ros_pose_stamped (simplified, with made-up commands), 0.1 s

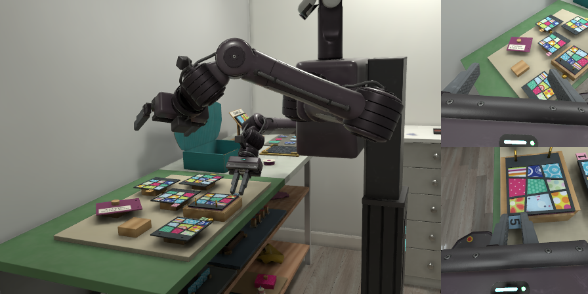R 329 87 59, -3 77 -64, 100 4 0, 19. L 319 501 332, 76 -42 -49, -58 -78 -23, 110. Base. Camera -246 1347 491, 44 -88 -20, -90 -44 -5
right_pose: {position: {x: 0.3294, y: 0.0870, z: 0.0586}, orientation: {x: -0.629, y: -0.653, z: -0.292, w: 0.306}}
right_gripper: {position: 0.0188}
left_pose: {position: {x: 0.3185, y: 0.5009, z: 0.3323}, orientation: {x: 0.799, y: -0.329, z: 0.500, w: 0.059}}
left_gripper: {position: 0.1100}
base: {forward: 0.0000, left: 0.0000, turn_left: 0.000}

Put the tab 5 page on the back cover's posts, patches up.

right_pose: {position: {x: 0.3294, y: 0.0868, z: 0.0581}, orientation: {x: -0.628, y: -0.653, z: -0.292, w: 0.306}}
right_gripper: {position: 0.0318}
left_pose: {position: {x: 0.3184, y: 0.5009, z: 0.3323}, orientation: {x: 0.799, y: -0.329, z: 0.500, w: 0.058}}
